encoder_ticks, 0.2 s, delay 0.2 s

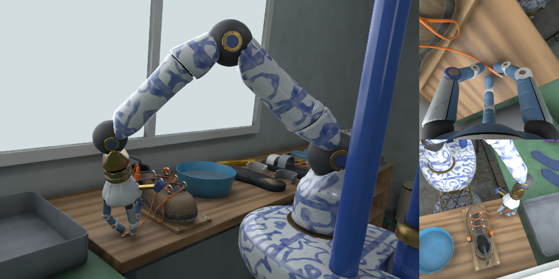R joints -45 43 3 96 -22 52 -44, 420 288 22, 9 -30 -95, -27 91 -31, 20, tips 0 -18 147, 15 9 146, -16 9 147. Torso joints 499. Base. Camera -271 763 431, 67 -72 -20, -71 -69 9
1537,2536,2080,3143,1797,2645,1545,20,0,-18,147,15,9,146,-16,9,147,499,0,0,2048

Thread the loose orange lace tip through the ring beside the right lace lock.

1536,2548,2078,3140,1796,2639,1549,22,0,-17,147,16,11,147,-16,9,147,499,0,0,2048
